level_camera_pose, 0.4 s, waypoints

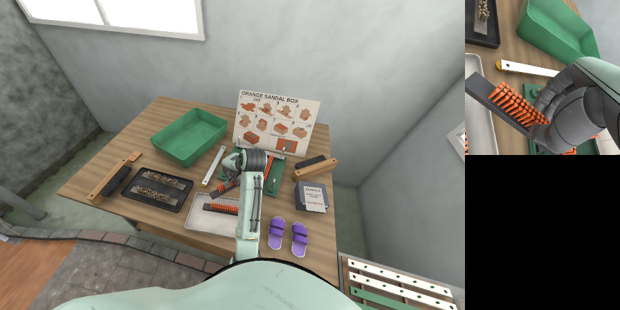R 8 662 459, 13 99 2, -54 6 84, 15, tips 19 39 148, 30 74 150, 8 74 149, -14 52 68. Base. Head 28 48. Camera 784, 0 74 67, 100 0 0
R502666365513599502446506584015t500500500i500500500m500500500r500500500 B500500500 E500500

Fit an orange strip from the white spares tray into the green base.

R511664387512599501414510551000t502523492i499488496m499488495
